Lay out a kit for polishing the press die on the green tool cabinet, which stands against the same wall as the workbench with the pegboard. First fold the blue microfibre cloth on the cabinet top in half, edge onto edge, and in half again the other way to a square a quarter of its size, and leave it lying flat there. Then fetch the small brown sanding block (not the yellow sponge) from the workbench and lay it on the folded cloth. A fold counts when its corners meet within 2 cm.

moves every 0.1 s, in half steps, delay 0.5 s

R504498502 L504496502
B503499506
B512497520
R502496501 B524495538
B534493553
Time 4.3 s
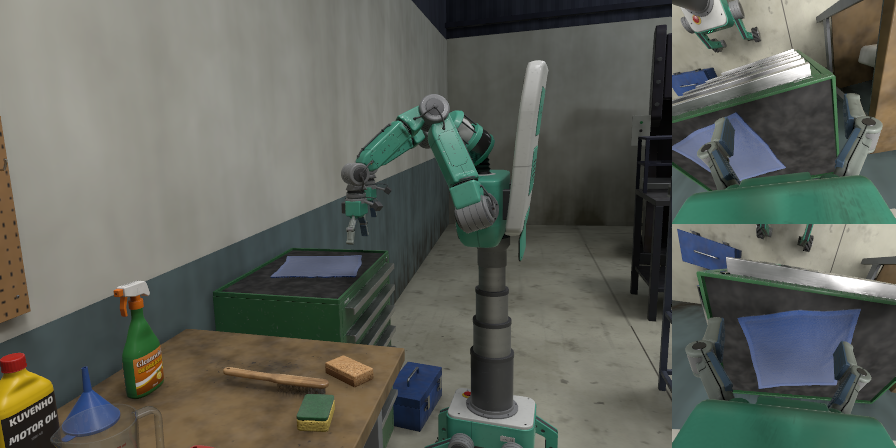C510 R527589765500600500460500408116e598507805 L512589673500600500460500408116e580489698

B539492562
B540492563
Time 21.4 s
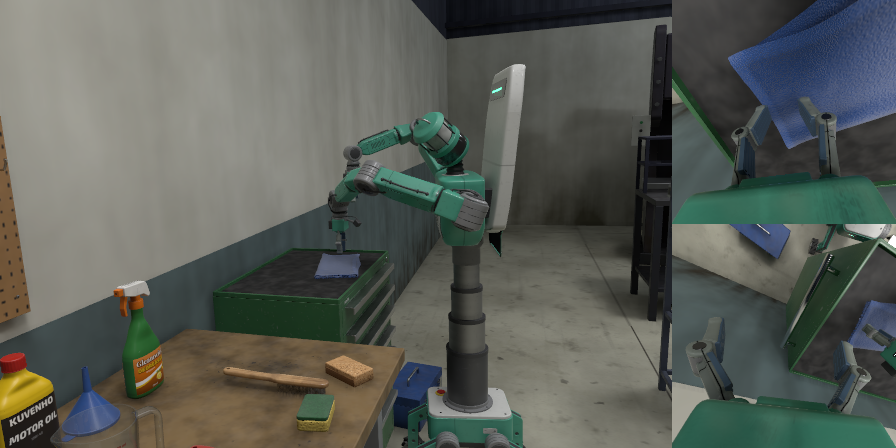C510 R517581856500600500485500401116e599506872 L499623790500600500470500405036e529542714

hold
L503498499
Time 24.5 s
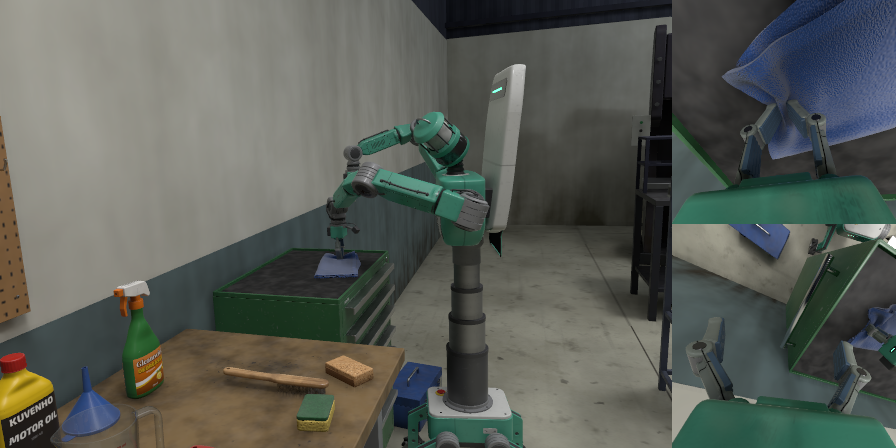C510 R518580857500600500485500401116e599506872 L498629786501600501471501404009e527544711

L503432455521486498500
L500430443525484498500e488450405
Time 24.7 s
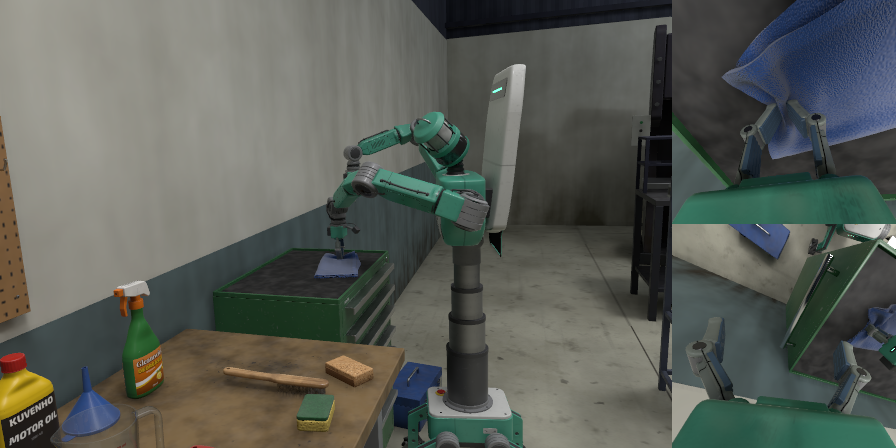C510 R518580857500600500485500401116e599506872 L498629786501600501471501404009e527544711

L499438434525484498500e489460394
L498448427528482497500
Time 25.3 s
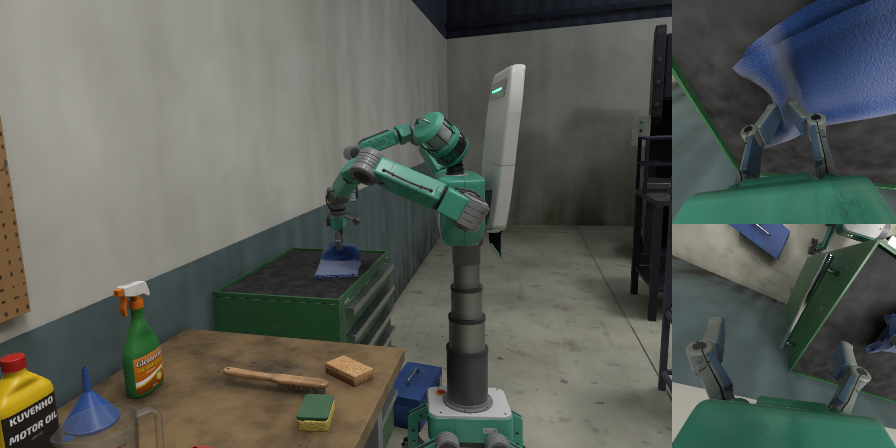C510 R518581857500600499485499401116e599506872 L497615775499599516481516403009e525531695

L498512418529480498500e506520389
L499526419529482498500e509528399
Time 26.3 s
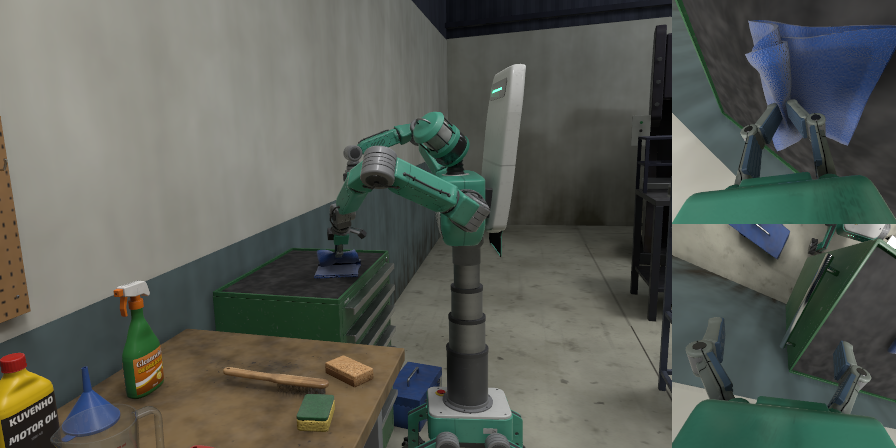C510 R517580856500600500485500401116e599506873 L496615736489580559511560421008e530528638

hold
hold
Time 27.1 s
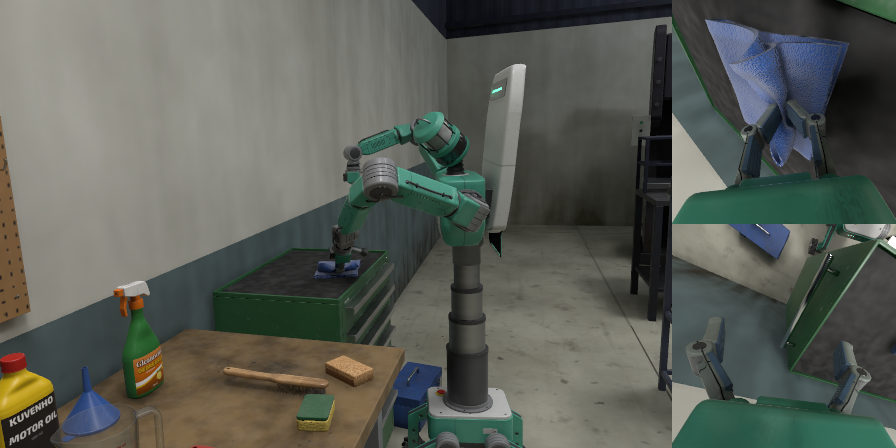C510 R517580857500600500485500401116e599506873 L495627728487575565515566427008e530536630

L501490503
L504492491
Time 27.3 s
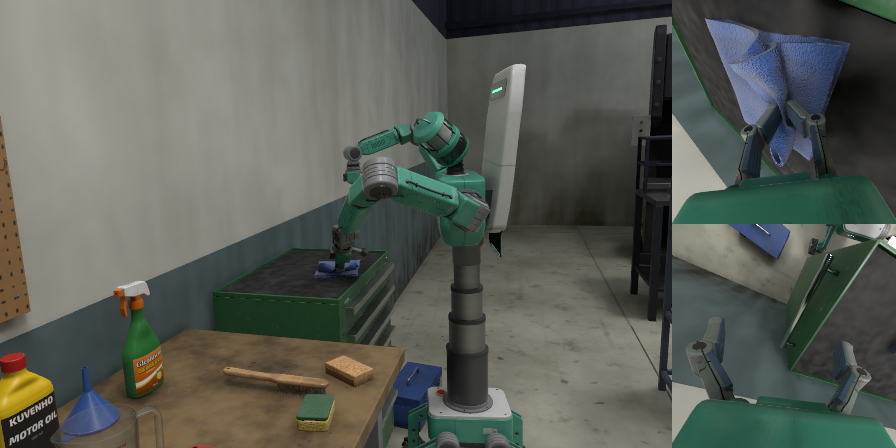C510 R517581856500600500485500401116e599506873 L495627728486575565516566427008e530535630

L508490477
L509484465
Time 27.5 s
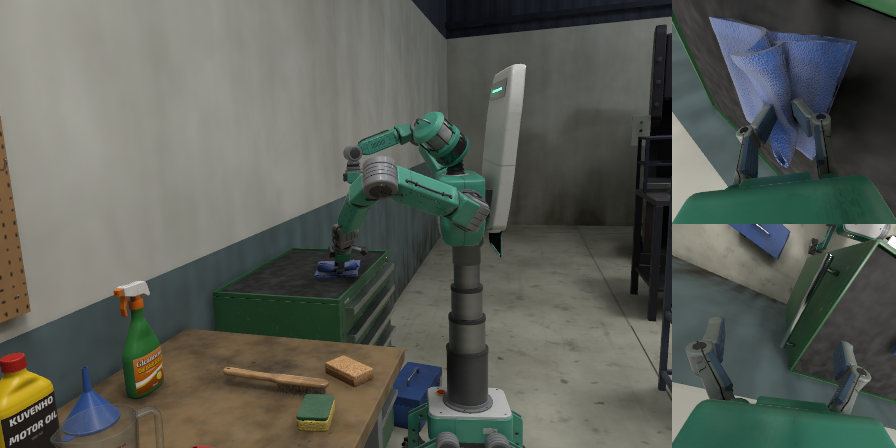C510 R517581856500600500485500401116e599506873 L495626729486575565516566427030e530535631

L512474455e527516444
L512468448497502501504e533514440
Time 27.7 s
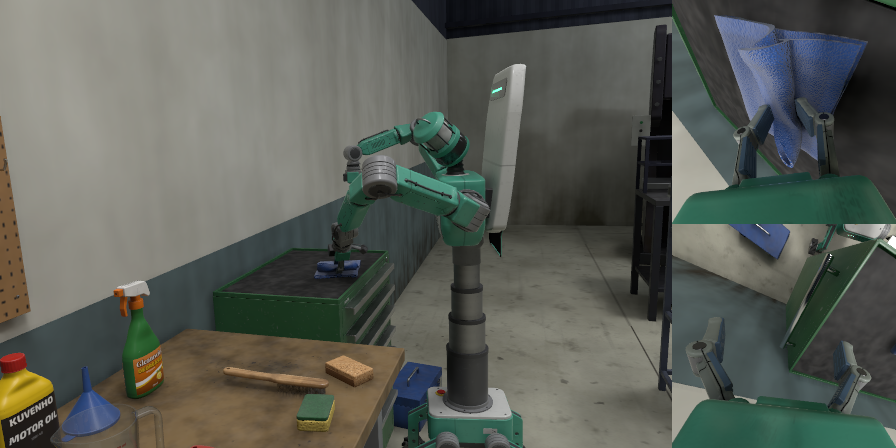C510 R517581856500600500485500401116e599506873 L495625730487575565516566427031e529534632

L513464447483506499500e531494461
L512462448468512494515e519476491
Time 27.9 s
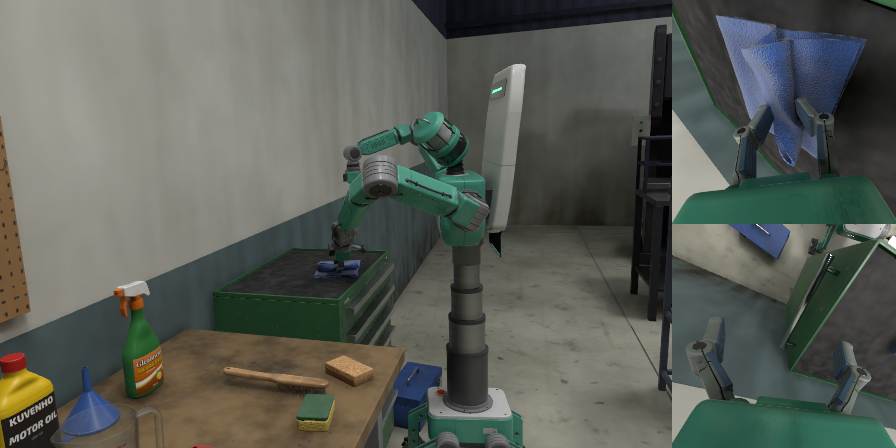C510 R517581857500600500485500401116e599506873 L495624729487575565516566427031e530534631

L513460456453518492500e508458521
L515464461447520491530
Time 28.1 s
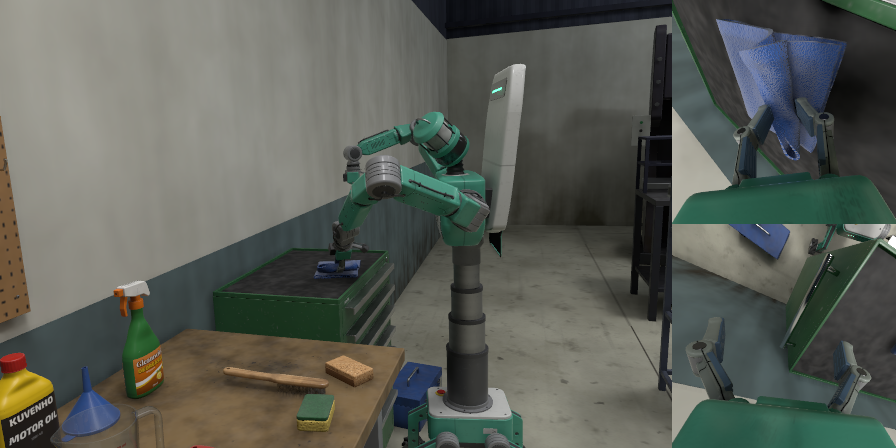C510 R517581857500600499485500401116e599506873 L496623725486575565516566427031e532534627

L517466466445520491500
L518468471445520491537
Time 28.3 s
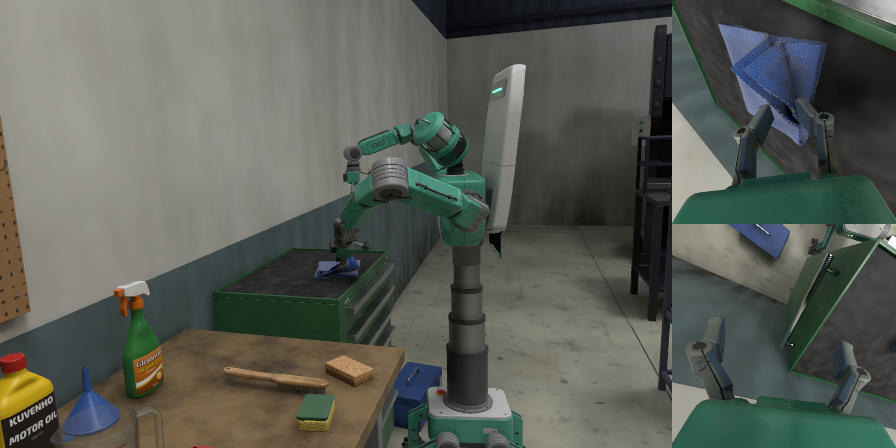C510 R517581856500600500485500401116e599506873 L497620720487576564515565425031e536535621

L517474477445520491500
L515480482449518492500e484462585
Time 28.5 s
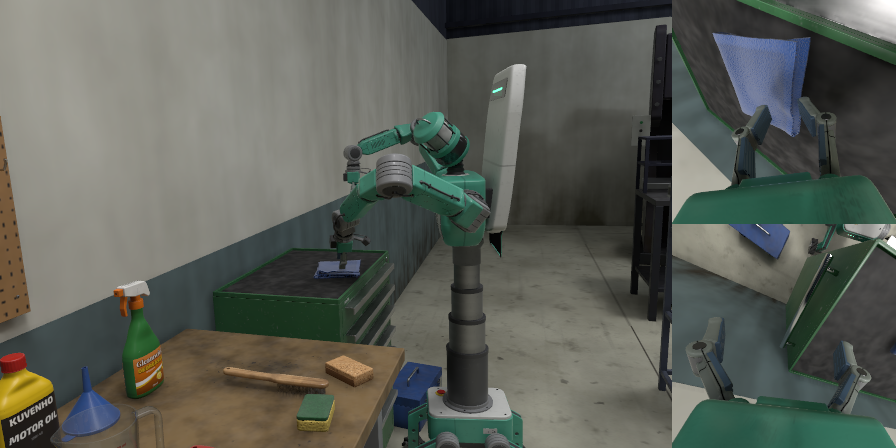C510 R517580856500600500485500401116e599506873 L498616715492584554512554417044e538533619

L509488491467512496500
hold
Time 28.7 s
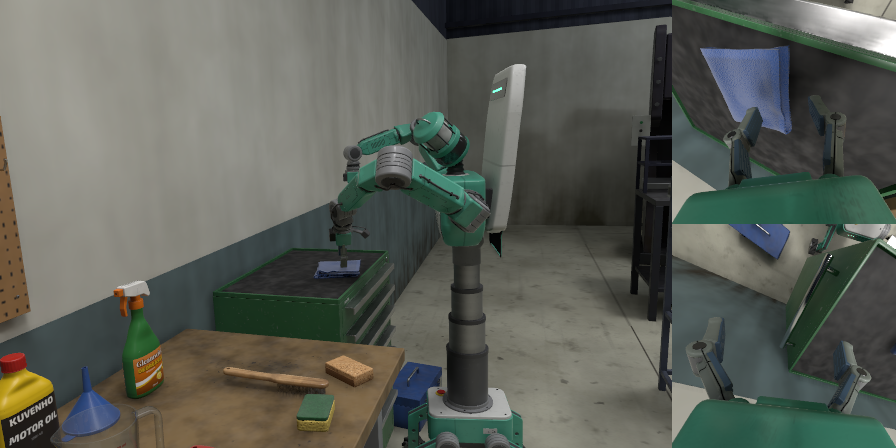C510 R517580856500600500485500401116e599506873 L500613711497593537507537408066e539527622

hold
hold
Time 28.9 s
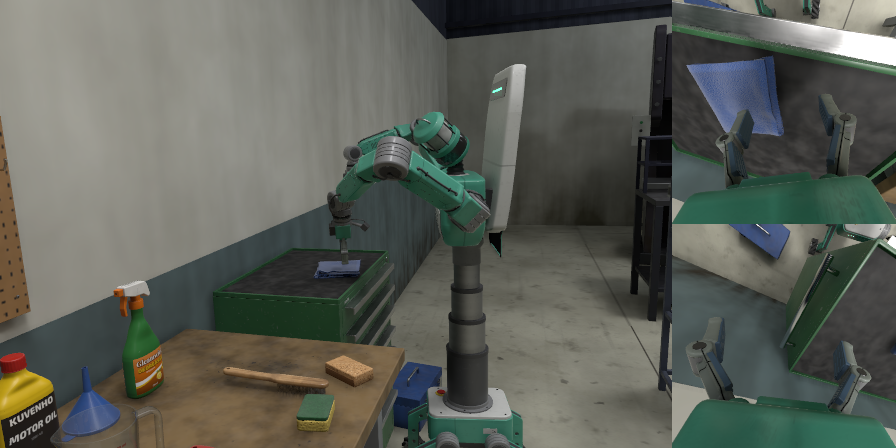C510 R517580856500600500485500401116e599506873 L501610708503598519502519402090e539521629

hold
hold
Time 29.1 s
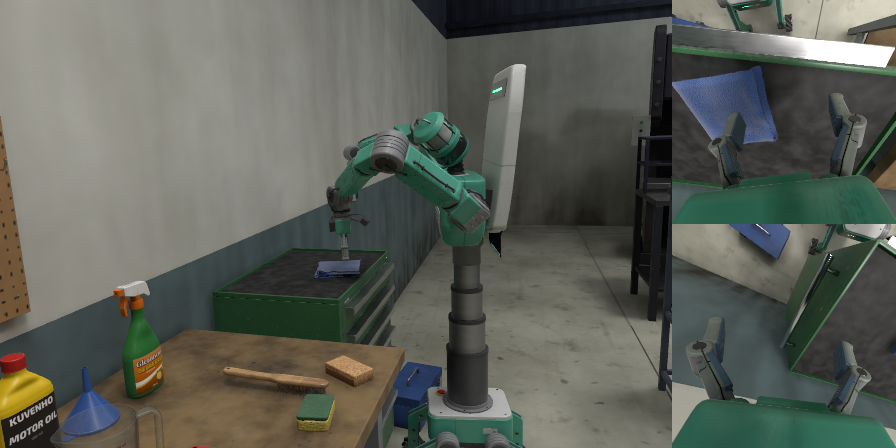C510 R517581857500600500485500401116e599506873 L502608706506600502496502400096e538517637

hold
L503500497
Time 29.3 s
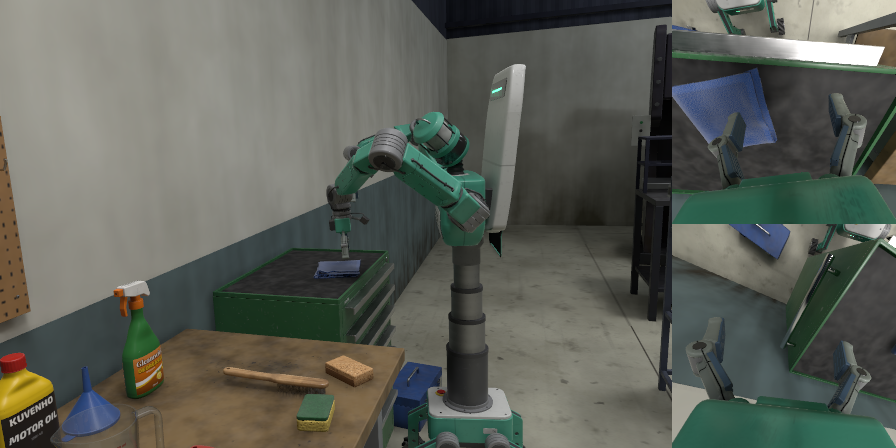C510 R517581857500600500485500401116e599506873 L503608707506600500495500400096e537516640

hold
hold
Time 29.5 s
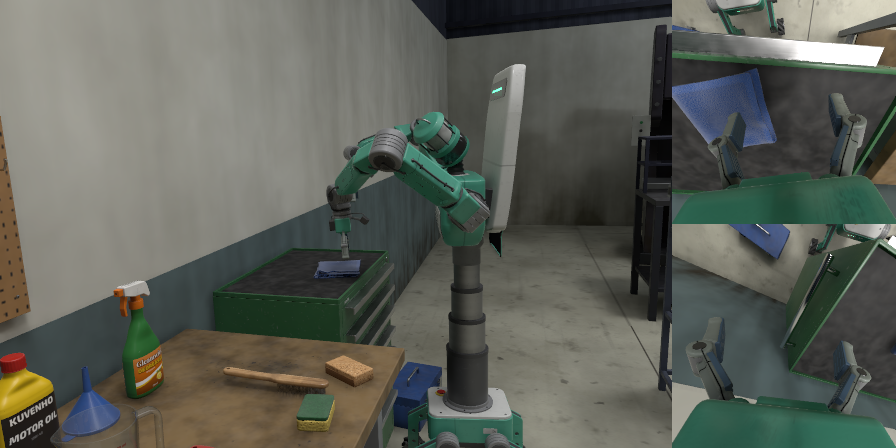C510 R517581857500600500485500401116e599506873 L503608706506600500495500400096e537516640

hold
L502498466500506500500
L501498430500512500500
L501500395502518501500e532520416
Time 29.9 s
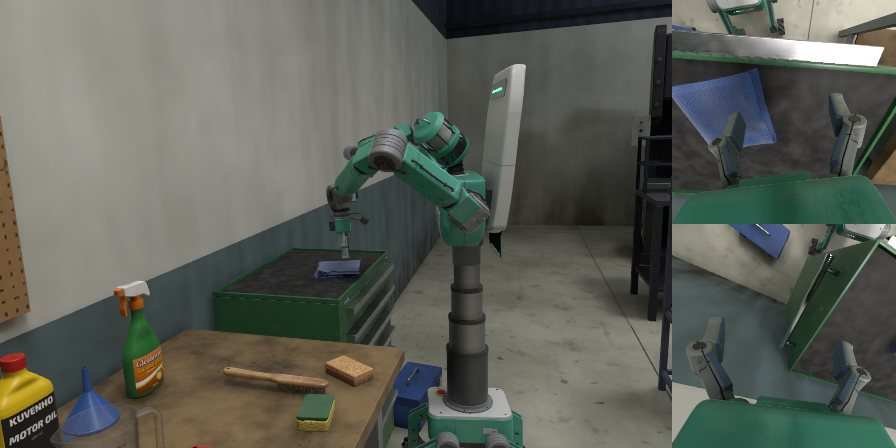C510 R517581857500600500485500401116e599506873 L503608706506600500495500400096e537516640

L502500378502520501500e540530402
L501504367501522503500e549538397
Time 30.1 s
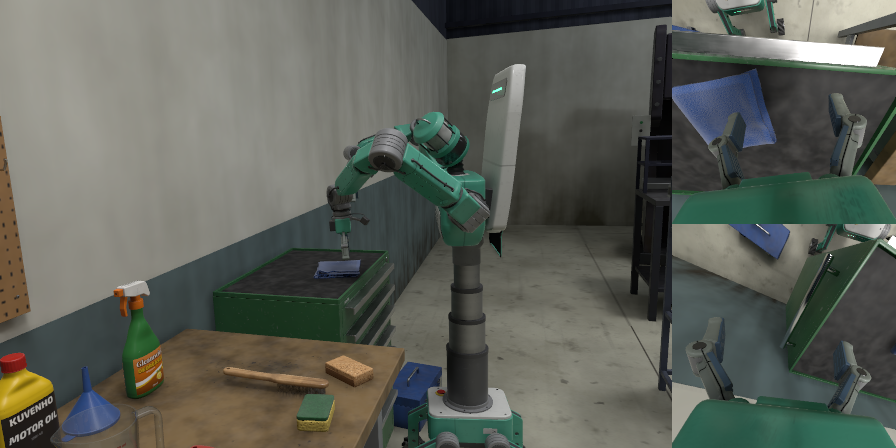C510 R517581857500600500485500401116e599506873 L503608706506600500495500400096e537516640

L500506364499522502500e555542402
L500508364499522502500e560548406
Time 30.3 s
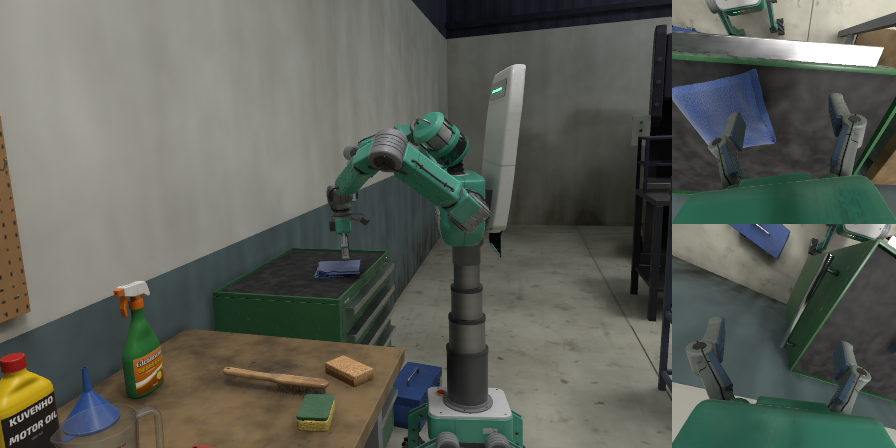C510 R517581857500600499485499401116e599506873 L503608704506600499494500400096e538516639

L502508365499522502500e564554411
L502508365499522502500e566560418
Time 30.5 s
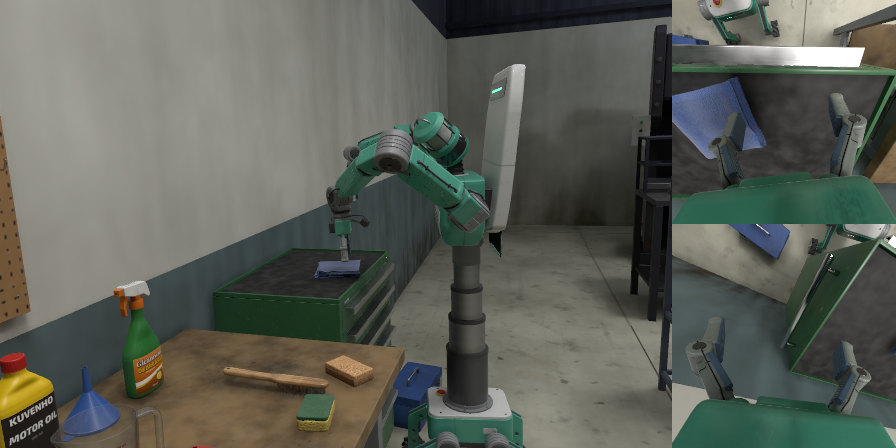C510 R517581857500600499485499401116e599506873 L503608695506600499488500401096e541517630

L502510365497522501500e566566427
L500510364497522501500e565572435
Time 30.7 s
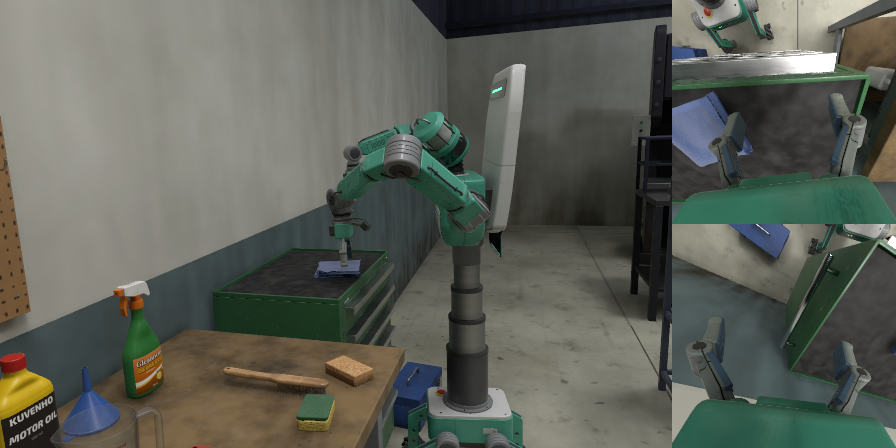C510 R517580856500600499485499401116e599506873 L503609681505600500480501402096e547521618

L500512364497522501500e563578443
L499512366499520502500e558596449
